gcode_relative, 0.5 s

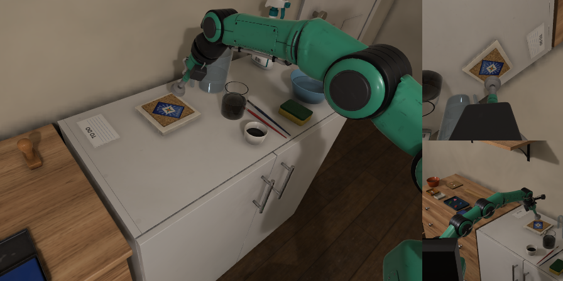R 590 -527 956, 39 -32 -86, 91 28 31, 40. Camera 474 158 1431, 0 -72 -70, -99 -9 9

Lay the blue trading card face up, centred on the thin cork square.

G91 G1 X-20.3 Y64.4 Z57.1 A3.4 B2.5 C0.3 S40.0
